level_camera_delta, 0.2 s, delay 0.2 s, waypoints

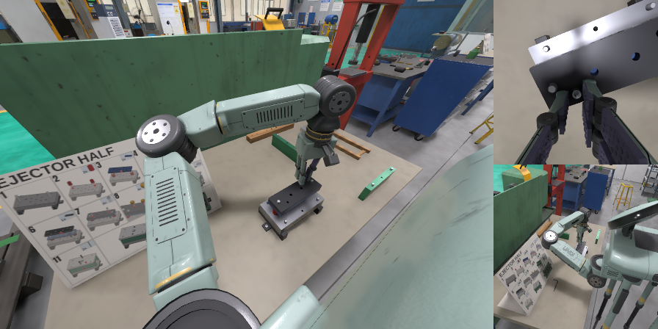R 179 374 356, 0 100 0, -98 0 -21, 15. Base. Camera 504, 0 67 74, 100 0 0

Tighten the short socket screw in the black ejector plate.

R496500496500391500500 B500500500
